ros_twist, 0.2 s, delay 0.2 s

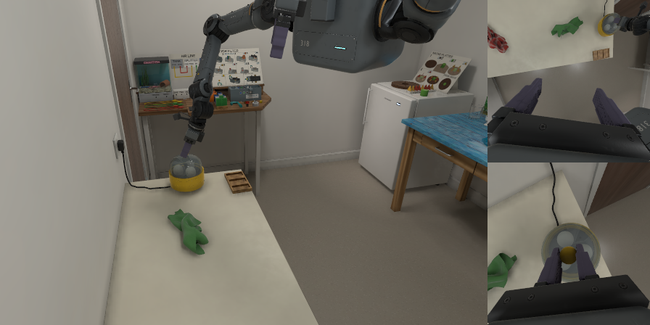R 323 -494 158, 32 -27 -91, -64 -77 0, 28. L 320 41 643, 1 -23 -97, -68 -71 16, 94. Base. Camera 927 675 760, -55 -70 -45, -78 62 -1

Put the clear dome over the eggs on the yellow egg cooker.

right_twist: {linear: {x: 0.000, y: 0.000, z: 0.000}, angular: {x: 0.00, y: 0.00, z: 0.00}}
right_gripper: {position: 0.043}
left_twist: {linear: {x: 0.000, y: 0.000, z: 0.000}, angular: {x: 0.00, y: 0.00, z: 0.00}}
left_gripper: {position: 0.094}
cmd_vel: {linear: {x: 0.000, y: 0.000}, angular: {z: 0.00}}
